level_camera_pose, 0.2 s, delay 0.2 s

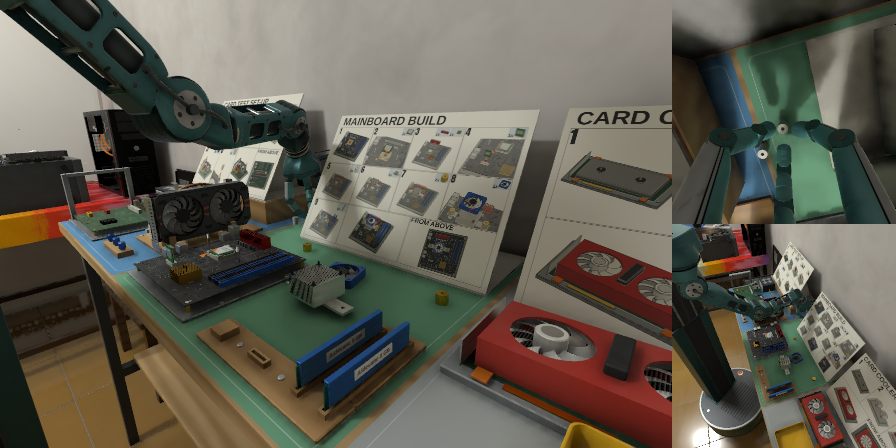R -69 221 858, 15 99 8, 2 8 -100, 24, tips 0 -20 153, 17 10 152, -17 10 152. Base. Camera 1060, -1 29 96, 100 2 0
R483555465515599508502508400024t500500500i500500500m500500500 B500500500

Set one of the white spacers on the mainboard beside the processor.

R484560465515598509502509400025t500499500i500501500m500501500
